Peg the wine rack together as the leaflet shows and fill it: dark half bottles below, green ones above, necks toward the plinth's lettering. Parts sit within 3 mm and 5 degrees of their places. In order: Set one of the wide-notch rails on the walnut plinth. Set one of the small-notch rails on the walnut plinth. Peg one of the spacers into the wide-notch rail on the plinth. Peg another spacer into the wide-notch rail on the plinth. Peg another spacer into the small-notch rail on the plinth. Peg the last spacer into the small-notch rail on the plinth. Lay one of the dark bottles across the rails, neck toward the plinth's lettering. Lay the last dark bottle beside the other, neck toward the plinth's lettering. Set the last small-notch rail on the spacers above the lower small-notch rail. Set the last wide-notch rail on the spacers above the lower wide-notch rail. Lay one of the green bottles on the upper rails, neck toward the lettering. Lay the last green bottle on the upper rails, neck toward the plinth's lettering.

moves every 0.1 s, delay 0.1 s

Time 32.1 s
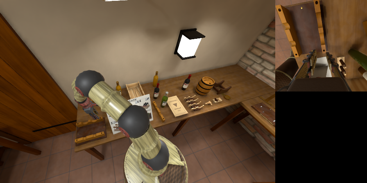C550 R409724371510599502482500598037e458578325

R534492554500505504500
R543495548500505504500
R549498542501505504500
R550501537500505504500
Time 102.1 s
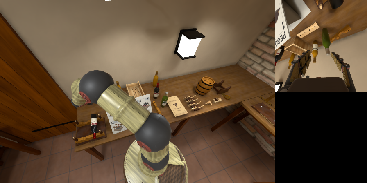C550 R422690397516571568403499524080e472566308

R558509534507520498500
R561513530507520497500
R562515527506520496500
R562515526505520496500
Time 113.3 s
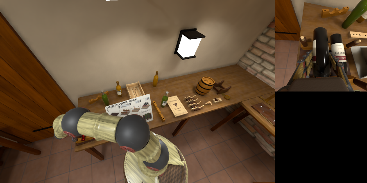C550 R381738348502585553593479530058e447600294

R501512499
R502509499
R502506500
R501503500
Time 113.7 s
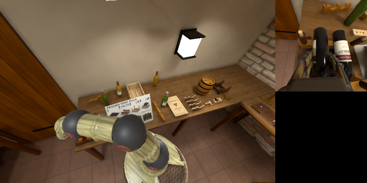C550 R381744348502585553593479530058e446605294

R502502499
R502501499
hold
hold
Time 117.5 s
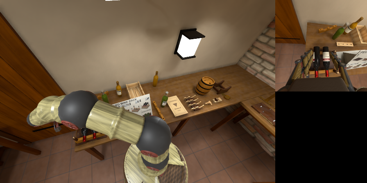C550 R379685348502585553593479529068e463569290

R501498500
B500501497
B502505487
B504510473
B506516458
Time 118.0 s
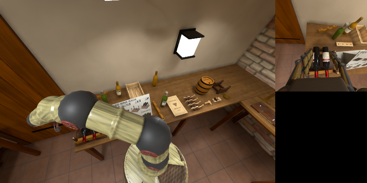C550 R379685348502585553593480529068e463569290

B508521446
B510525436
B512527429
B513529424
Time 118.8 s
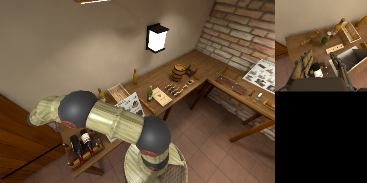C550 R379685348502585553593479529068e464569290

B508521445
B507516457
B505511471
B502505486
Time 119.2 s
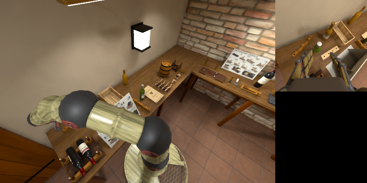C550 R380685348502585552593480529068e464569290

hold
hold
hold
hold
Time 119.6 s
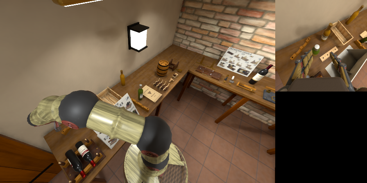C550 R379685348502585553593480529068e464569290

hold
hold
hold
hold
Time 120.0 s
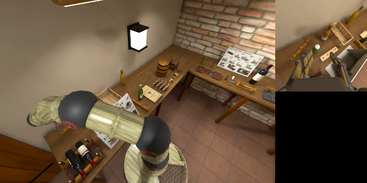C550 R379685348502585553593479529068e464569290

R502491500
R503483502
R511476507
R522475512499500498500
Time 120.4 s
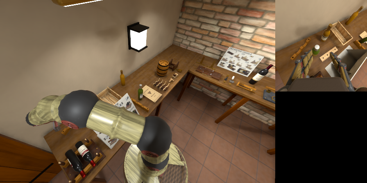C550 R379682348502585553593479529068e465568290

R535476519498499497500
R545480524497499495491
R554485527496498493500
R558489528494497490479
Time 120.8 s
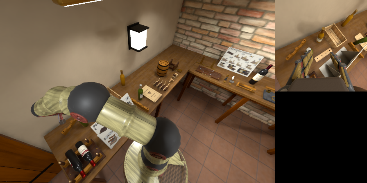C550 R392674355505586551592477531068e475561291

R560492528493497490500
R561495527493497490470
R563498525492497490500
R564501523491497491500
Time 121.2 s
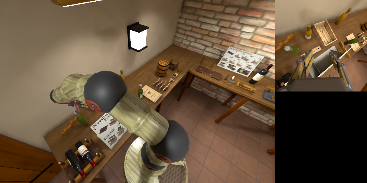C550 R415671366513589543587468538058e485554295

R564505523491496492500
R564508523491496492500
R563511523490496493500
R561512525489496494500
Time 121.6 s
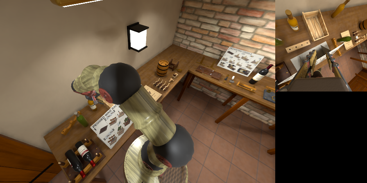C550 R440673376521592532581465547038e494551299

R560513527489495495500
R559514529489495496500
R558517531489495497500
R556518533490495498500
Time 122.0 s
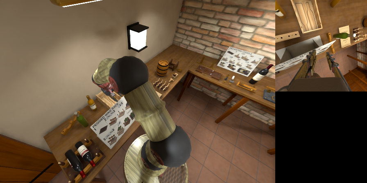C550 R464679387526595519575468558038e499551307

R553521533490494499500
R551525533489494500500
R548531531489494501500
R544537530490494502500
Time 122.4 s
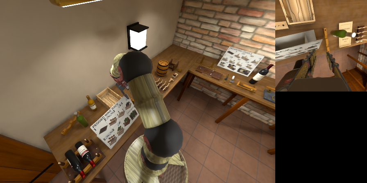C550 R486688400525597506569478569038e502556321

R538544526491494503500
R533550522492494504500
R525554517493495504500
R518556512495495504500
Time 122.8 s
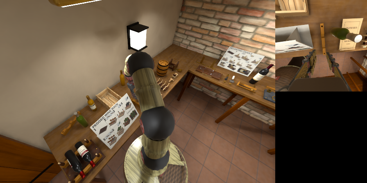C550 R502706411521598493564492576038e506568340

R511553507497496503500
R507548503499498502500
R503539501
R501532500
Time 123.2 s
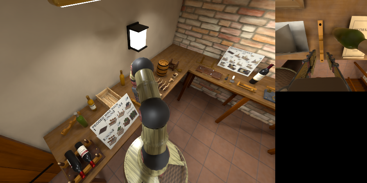C550 R508728415517598487560500580038e509583353

R500523499501499500500
R500516498
R500507499
Re500507499
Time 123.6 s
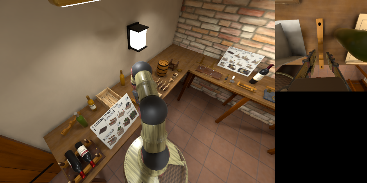C550 R508739416517598487560500580038e508591358

hold
hold
hold
hold
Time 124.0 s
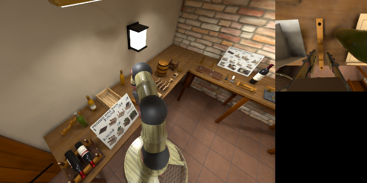C550 R508739416517598488560500580038e508591357

R499499498
hold
hold
R500498498
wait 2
R500504499
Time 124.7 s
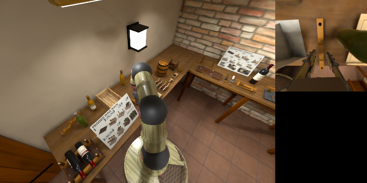C550 R508740415517598488560500580038e508592357

R499511499
R499518498
R500522499501501501500
R500522498
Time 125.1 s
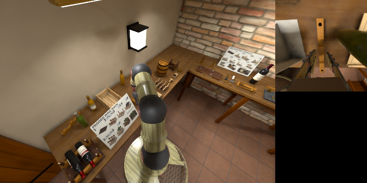C550 R507744416517598488560500580038e507595359

R501519498501500500462
R500513498
R500507499
R500502499
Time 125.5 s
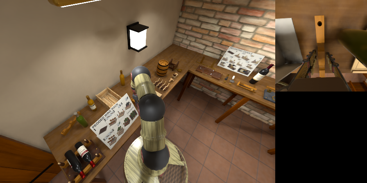C550 R508753415517598488560500580038e507601361

hold
hold
hold
R500490499
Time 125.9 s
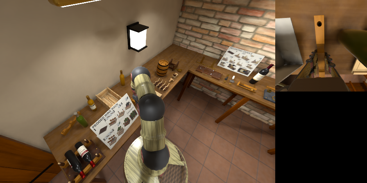C550 R508754415517598488560499580022e507602362

R500481499
R500469499
R500461498
R499450499
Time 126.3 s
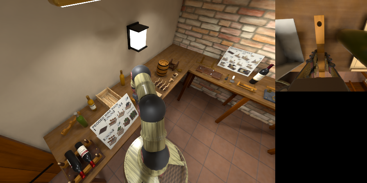C550 R508748415516598489560499580021e508597359

R499442497499500500500
R498436496
R498432495
R497430494
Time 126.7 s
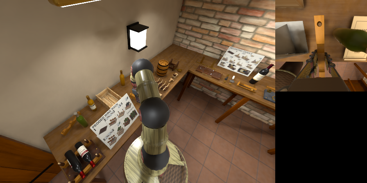C550 R507726414516598489560499580021e509581351

R496431491
R493432487499498500500
R490434482499495500500
R485439474499491500500e497470461
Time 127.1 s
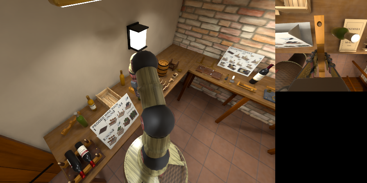C550 R505699411516598489559499581021e510565339

R481447464499488500500e497473458
R475462453499485500500e495476456
R470474446500484500500e495479456
R468488441499483499500e495484459
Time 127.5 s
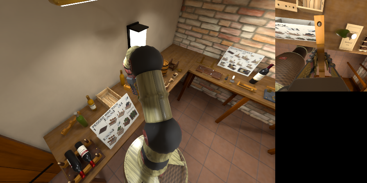C550 R498677398518598492545499589021e510552320

R467494441499483500500e496488461
R467500441499483500500e497491465
R467503441499482501500e499494467
R467506441499482501500e499496472
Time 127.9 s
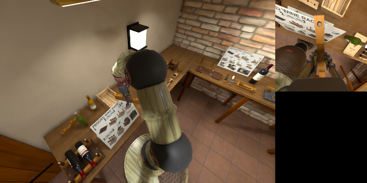C550 R485675375520598497523498597021e509546302

R466508442499483501500e498498476
R466510442498483500500e497499481
R465512443498483501500e495501483
R465513443499482501500e495502485
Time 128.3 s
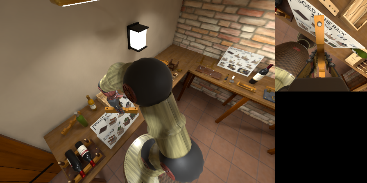C550 R471678352521598502498498600021e509544291

R465513444499482501500
R466514444498483501500
R465514444498483501500
R465515445498483501500
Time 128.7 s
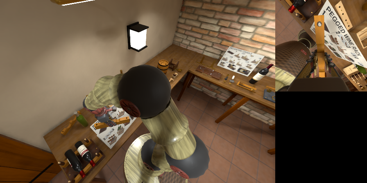C550 R456684329520598507473499596021e507544285

R465516445499482501500
R465517445498482501500
R465517445498483501500
R465519446498483501500
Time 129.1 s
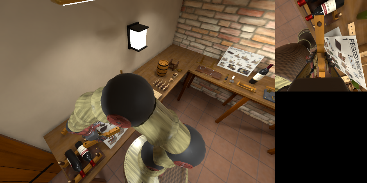C550 R442691307518598512450499586021e498547281

R465520446499483501500
R466521447499484501500
R468522450498487501500
R472523456498490501500
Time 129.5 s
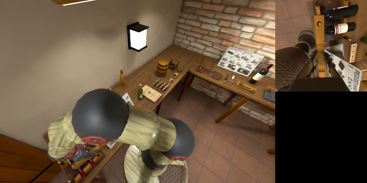C550 R427699285515598516431499572021e485552275

R476523462499494501500
R483523471499497501500
R489522480
R495519490499499501500
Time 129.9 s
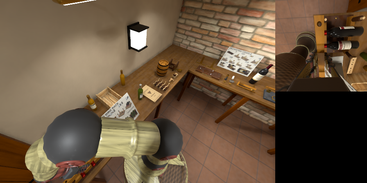C550 R417709269514598517424500565021e473559268

R498514496
R500507499
hold
hold
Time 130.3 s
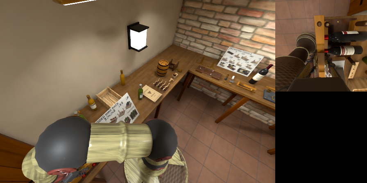C550 R416716267513598516424500564021e468563266

R502498500
hold
hold
R502498501
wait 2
